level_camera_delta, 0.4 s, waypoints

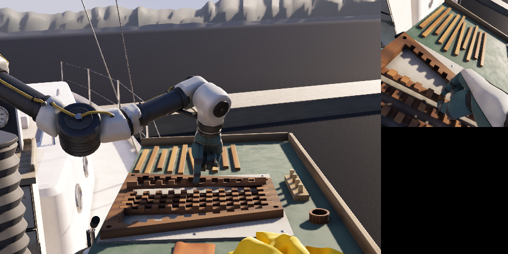R -3 402 1208, -19 95 -23, 4 24 97, 4, tips 15 34 124, 15 60 125, 7 45 63, -10 43 55, -22 42 51. Base. Camera 448, -1 21 98, 100 5 0

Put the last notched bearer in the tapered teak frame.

R501503500515501500496t501509497i501491497m500500500r500500500l500500500 B500500500
